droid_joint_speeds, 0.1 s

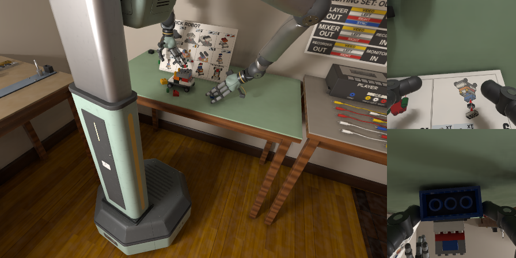R joints 67 55 -120 89 -21 33 -64, 399 -188 771, -14 75 -65, -98 -19 0, 61, tips 0 -40 145, 23 78 145, 0 39 147, -23 77 145. L joints 77 34 -107 101 -68 -15 69, 461 157 817, 0 0 -100, -4 100 0, 60, tips 0 40 137, 23 -103 129, 0 -38 139, -23 -102 129. Torso joints 797. Base. Camera -510 -574 1299, 68 37 -63, 52 -85 7

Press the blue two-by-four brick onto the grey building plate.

[0.00, 0.00, 0.00, 0.00, 0.00, 0.00, 0.00, 0.51, 0.000, -0.016, 0.001, 0.000, 0.000, 0.000, 0.000, 0.015, 0.001, 0.000, 0.000, 0.000, 0.00, 0.00, 0.00, 0.00, 0.00, 0.00, 0.00, 0.53, 0.000, 0.000, 0.000, 0.000, 0.000, 0.000, 0.000, 0.000, 0.000, 0.000, 0.000, 0.000, 0.000, 0.000, 0.000, 0.00]
